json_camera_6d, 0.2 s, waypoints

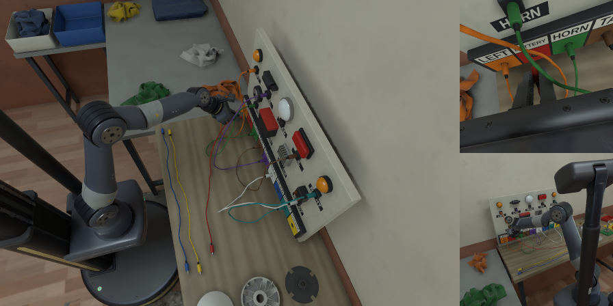R 31 -149 1046, 64 21 74, 27 84 -48, 12. Base. Camera 925, 4 -52 -86
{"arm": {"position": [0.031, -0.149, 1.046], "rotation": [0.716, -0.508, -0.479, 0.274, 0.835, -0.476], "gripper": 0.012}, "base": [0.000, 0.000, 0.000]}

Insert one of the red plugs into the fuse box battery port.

{"arm": {"position": [0.036, -0.150, 1.047], "rotation": [0.714, -0.509, -0.481, 0.276, 0.836, -0.475], "gripper": 0.000}, "base": [0.000, 0.000, 0.000]}
